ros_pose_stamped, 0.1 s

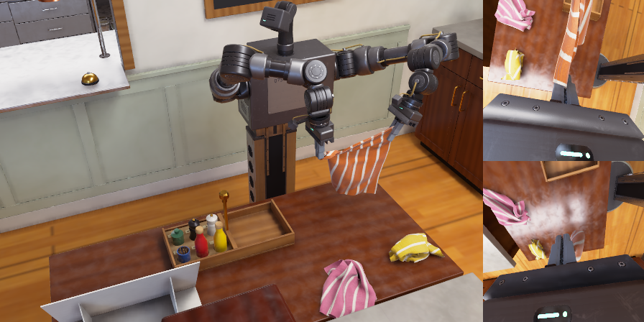R 520 -72 335, 0 7 -100, -100 -3 0, 3. L 516 193 337, 0 -47 -88, -100 -1 1, 2. Base. Camera 1743 -709 1272, -78 24 -57, 32 95 -4
right_pose: {position: {x: 0.5197, y: -0.0722, z: 0.3347}, orientation: {x: -0.715, y: 0.698, z: 0.026, w: 0.025}}
right_gripper: {position: 0.0025}
left_pose: {position: {x: 0.5165, y: 0.1927, z: 0.3366}, orientation: {x: 0.690, y: -0.682, z: 0.169, w: 0.173}}
left_gripper: {position: 0.0018}
base: {forward: 0.0000, left: 0.0000, turn_left: 0.000}

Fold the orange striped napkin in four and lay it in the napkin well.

right_pose: {position: {x: 0.5197, y: -0.0712, z: 0.3305}, orientation: {x: -0.740, y: 0.672, z: -0.008, w: 0.005}}
right_gripper: {position: 0.0032}
left_pose: {position: {x: 0.5165, y: 0.1931, z: 0.3366}, orientation: {x: 0.690, y: -0.682, z: 0.169, w: 0.173}}
left_gripper: {position: 0.0029}
